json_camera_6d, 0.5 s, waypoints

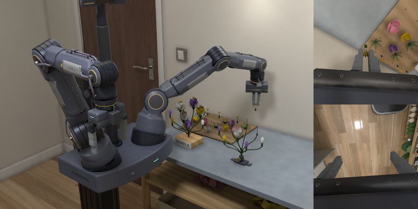R -146 119 1255, 4 93 36, 67 -29 68, 110. L 525 -8 2143, 7 87 48, -98 -3 20, 11. Base. Camera 973, -4 -93 -36
{"right": {"position": [-0.146, 0.119, 1.255], "rotation": [-0.742, -0.215, 0.635, 0.669, -0.293, 0.683], "gripper": 0.110}, "left": {"position": [0.525, -0.008, 2.143], "rotation": [-0.190, 0.485, -0.854, -0.979, -0.030, 0.201], "gripper": 0.011}, "base": [0.000, 0.000, 0.000]}

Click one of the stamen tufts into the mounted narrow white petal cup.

{"right": {"position": [-0.147, 0.119, 1.255], "rotation": [-0.742, -0.213, 0.635, 0.669, -0.295, 0.683], "gripper": 0.110}, "left": {"position": [0.448, -0.029, 1.958], "rotation": [-0.190, 0.483, -0.855, -0.979, -0.033, 0.199], "gripper": 0.007}, "base": [0.000, 0.000, 0.000]}
